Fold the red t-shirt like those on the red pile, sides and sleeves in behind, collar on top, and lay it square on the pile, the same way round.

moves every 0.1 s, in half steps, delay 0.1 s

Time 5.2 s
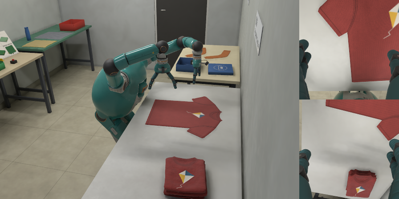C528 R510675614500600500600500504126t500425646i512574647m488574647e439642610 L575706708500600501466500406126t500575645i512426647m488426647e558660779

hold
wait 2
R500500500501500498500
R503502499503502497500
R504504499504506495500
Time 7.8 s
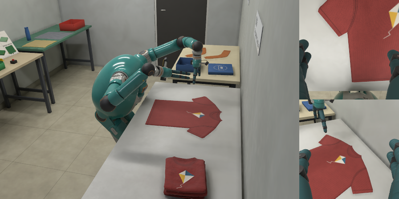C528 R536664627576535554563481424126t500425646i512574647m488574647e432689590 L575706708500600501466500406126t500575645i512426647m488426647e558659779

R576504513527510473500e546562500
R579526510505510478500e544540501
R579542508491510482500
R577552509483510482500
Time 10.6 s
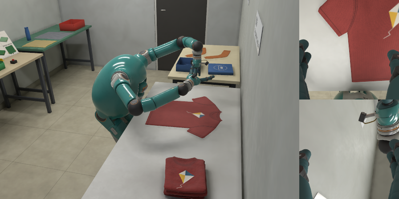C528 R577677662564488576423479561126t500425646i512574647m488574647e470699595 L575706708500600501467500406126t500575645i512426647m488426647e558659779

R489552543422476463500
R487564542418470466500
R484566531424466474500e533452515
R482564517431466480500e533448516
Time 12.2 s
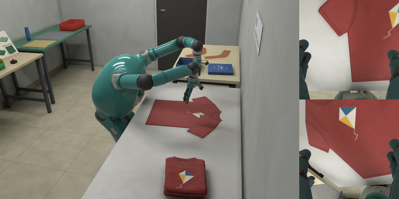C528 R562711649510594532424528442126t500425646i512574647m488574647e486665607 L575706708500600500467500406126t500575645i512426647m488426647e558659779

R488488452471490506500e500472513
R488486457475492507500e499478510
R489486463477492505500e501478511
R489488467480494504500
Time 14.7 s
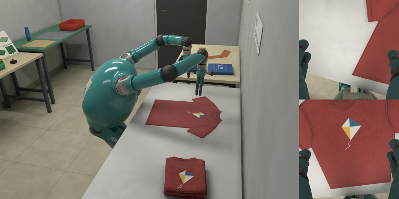C528 R576705662500600500467500406126t500425646i512574647m488574647e520656613 L560706739500600500510500401126t500575645i512426647m488426647e517659796

B495481542
B496487529
B498493514
hold
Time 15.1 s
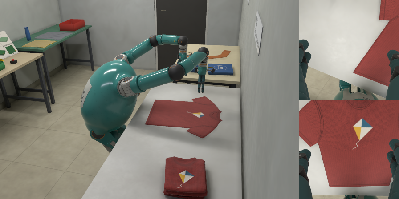C528 R579705671500600500478500402126t500425646i512574647m488574647e530656617 L554706746500600500521500402126t500575645i512426647m488426647e503659798

hold
hold
hold
hold
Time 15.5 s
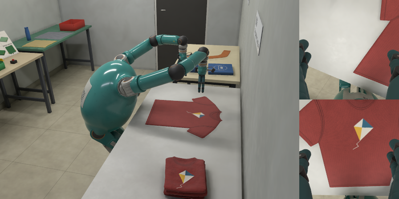C528 R579705672500600500478500402126t500425646i512574647m488574647e531656617 L554706746499600500521500402126t500575645i512426647m488426647e503659798

hold
hold
R504504501t500505500i500495500m500495500 L490506493500486500500t500495500i500505500m500505500
R506508502t500512500i500488500m500488500 L480514483500470500500t500488500i500512500m500512500
R508510502t500511500i500489500m500489500 L477516480500464500500t500488500i500512500m500512500
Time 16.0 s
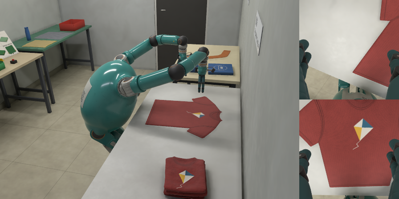C528 R580705672500600500478500402126t500426646i512572647m488572647e531656617 L553706746500600500525500403126t500574646i512427647m488427647e503659798

R510512503t500510499i500490499m500490499 L477516480500464500500t500490500i500511500m500511500
R510512503t500507500i500489500m500489500 L477516480500464500500t500493500i500511500m500511500
R510512503t500506500i500489500m500489500 L479516481500464500500t500495500i500511500m500511500
R511514504t500505500i500488500m500488500 L479516481500464500500t500495500i500511500m500511500
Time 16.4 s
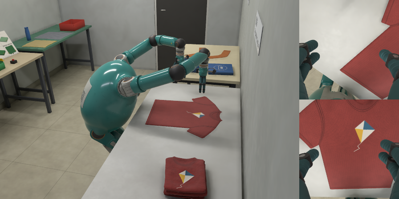C528 R581708672500600500478500402100t500440646i512557647m488557647e532657618 L548710741500600501550501414100t500560646i512443647m488443647e502659799

R513516504t500506500i500489500m500489500 L477516480499464502500t500494500i500511500m500511500
R513516504t500507500i500489500m500489500 L477516480499464502500t500492500i500511500m500511500
R513516504t500508500i500488500m500488500 L477516480500464500500t500491500i500511500m500511500
R513518504t500509500i500490500m500490500 L477514480500464500500t500491500i500511500m500511500e497490497
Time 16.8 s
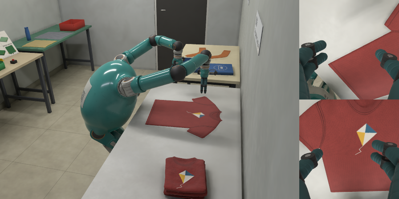C528 R584711673500600500478500402079t500447646i512544647m488544647e533659620 L544714737499600500572501430079t500553646i512456647m488456647e502659798

R513518506t500509500i500495500m500495500 L477514480500464500500t500491500i500505500m500505500e497488495
R513518506t500509500i500496500m500496500 L477516480500464500500t500492500i500504500m500504500
R515518505t500509500 L477518480500464500500t500492500
R515520505t500502499i500496499m500496499 L479516481500466500500t500498499i500504499m500504499
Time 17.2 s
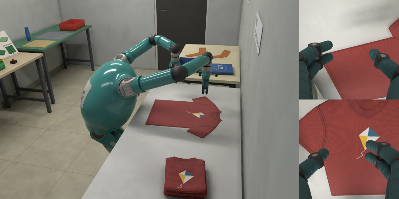C528 R587715674500600500478500402060t500458646i512535647m488535647e535661622 L538717733500600501588501452059t500542646i512465647m488465647e502657797

R515520505t500510498i500490498m500490498 L477514480500464500500t500490498i500510498m500510498
R515520505t500503500i500498500m500498500 L477516480498464499500t500498500i500501500m500501500
R515520505t500510499i500496500m500496500 L479516481498464499500t500491499i500504500m500504500
R517520505t500499501i500505501m500505501 L479516481500464500500t500500501i500495501m500495501
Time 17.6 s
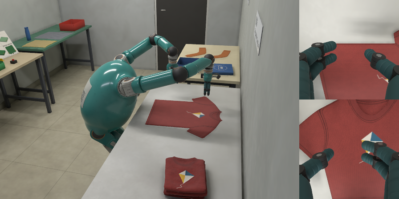C528 R590719675500600500478500402044t500467645i512528646m488528646e536663624 L533720728500600500597500477045t500534645i512472646m488472646e503656796

R517520505 L477514480500464500500t500501500
R515520505 L477516480499464502500
R515520507 L477516480499464502500e502490486
R517520505 L476516482500464500500e500488485
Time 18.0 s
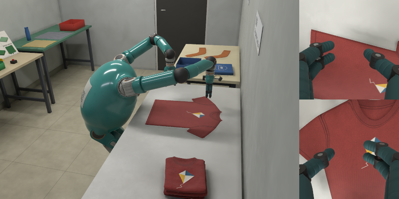C528 R594723676500600500478500402049t500466646i512532647m488532647e538666627 L529724724500600500600500504049t500534645i512467647m488467647e503655793

R515520505 L477516480500464500500e502490486
R515520505 L477516480500466500500e502490486
R517518505502500501500 L479514481500466500500
R515520505 L477516480500464500500
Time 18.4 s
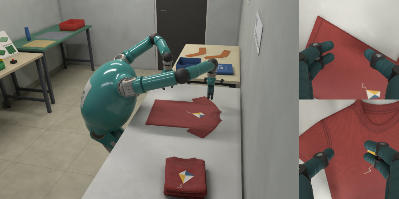C528 R597727677500600500478500402050t500466646i512533647m488533647e539668631 L524727720500600500595500530050t500534645i512467647m488467647e504653790

R515518507 L477516480500464500500
R513518504 L477516480500464500500
R513518504 L479516481500464500500
R513518504 L479516481500464500500
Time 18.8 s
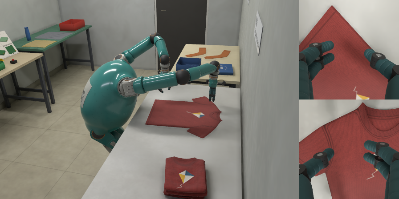C528 R601732678500600500478500402050t500466646i512533647m488533647e541672634 L519731715500600500584500555050t500534645i512467647m488467647e505651785

R513518504 L477516480498464499500
R513516506 L477516480498464499500
R511514504 L477516480499464502500
R511514504 L477516480499464502500
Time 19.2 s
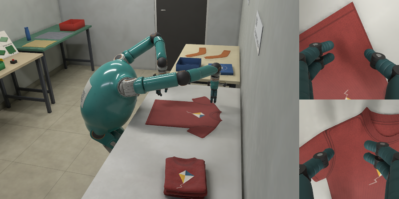C528 R604735679500600500478500402050t500466646i512533647m488533647e542674638 L514734711500600500566500575050t500534645i512467647m488467647e506650781

R511514504 L477514480500464500500
R510514503 L476514482500466500500
R510512503 L477516480500464500500
R510510503 L477516480500464500500e495480463
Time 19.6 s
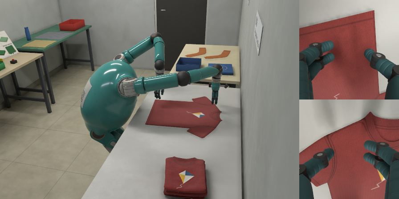C528 R606738680500600500478500402050t500466646i512533647m488533647e543677641 L509737707500600500544500590050t500534645i512467647m488467647e506648775

R508510502 L479514481500468500500e480454450
L487508489500480500500e478458462
hold
hold
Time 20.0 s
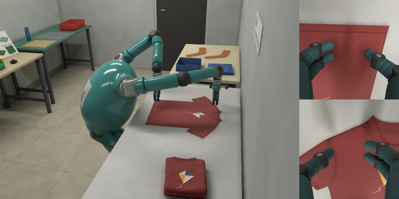C528 R607740680500600500478500402050t500466646i512533647m488533647e543678643 L504740703500600500523500597050t500534645i512467647m488467647e504641766

L502500501
R500500500
R500506500 L500506500
R500514500 L500514500
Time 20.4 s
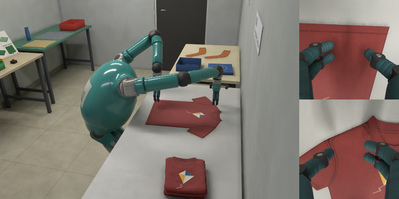C528 R607740680500600500478500402050t500466646i512533647m488533647e543678643 L504740703500600500522500597050t500534645i512467647m488467647e503641766

R501520498 L499520502e500498487
R499522497 L499522502e497494482
R499522497 L500522500e498496480
R499524497 L498526499500502500500e500498481
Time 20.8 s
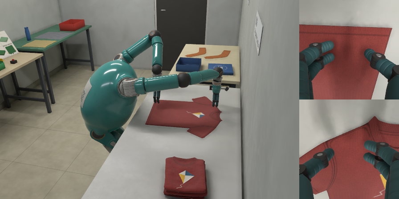C528 R607744680500600500478500402050t500466646i512533647m488533647e543680642 L504744704500600500523500597050t500534645i512467647m488467647e504641763

R499526497 L499526502e500498481
R499524497 L499522502e498496480
R501520498 L499520502e498496480
R501516498 L499516502500502500500e498498485
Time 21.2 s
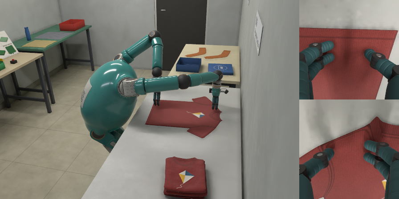C528 R607749679500600500478500402050t500466646i512533647m488533647e543683642 L504749704500600500523500597050t500534645i512467647m488467647e503641759

R500508500 L500508500
L500504500
Ri500501500m500501500
hold
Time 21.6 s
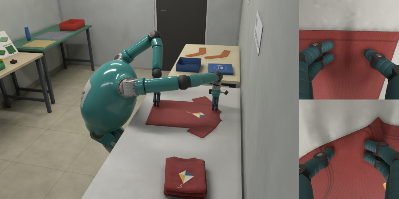C528 R607751679501600500478500402050t500466646i512533646m488533646e543683642 L504751704500600500524500597050t500534645i512467647m488467647e503641757

hold
L500504500
Ri500501501 L500506500
L500506500
Rm500501501
Lm500499500
Li500499500
Rt500505499i500496500m500496500 Lt500496500i500504500m500504500
Rt500505500i500495500m500495500 Lt500495500i500505500
Rt500505500i500495500m500495500 Lm500505500
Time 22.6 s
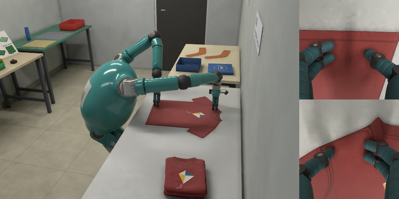C528 R607751679501600499478500402047t500468645i512532647m488532647e543683642 L504752704500600500524500597047t500533645i512468646m488469646e503641757

R500506500t500505500i500495500m500495500 Lt500495500i500505500m500505500
Rt500505500i500495500m500495500 Lt500495500i500505500m500505500
Rt500505500i500495500m500495500
Rt500505500i500495500m500495500 Lt500495500i500504500m500504500
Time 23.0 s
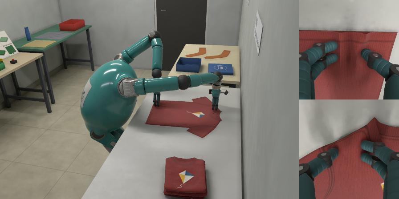C528 R607751679501600499478500402036t500474645i512526646m488527647e543683642 L504752704500600500524500597037t500528645i512473646m488474646e503641757

Rt500505500i500495500m500495500 Li500504500m500504500
Rt500505500i500496500m500495500 Lt500496500i500504500m500504500
Rt500505500i500496500m500495500 Lt500496500i500504500m500504500
Rt500505500i500496500m500496500 Lt500496500i500504500m500504500
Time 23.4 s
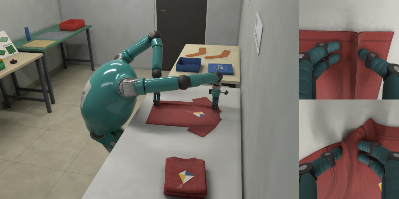C528 R607751679501600500478500402025t500480645i512521646m488521646e543683642 L504752704500600500524500597029t500524645i512478646m488478646e503641757

Rt500505500i500496500m500496500 Lt500496501i500504501m500504501
Rt500505500i500496500m500496500 Lt500496501i500504501m500504501
Rt500505500i500496500m500496500 Lt500496500i500504500m500504500
Rt500505500m500496500 Lt500494500i500505500m500505500
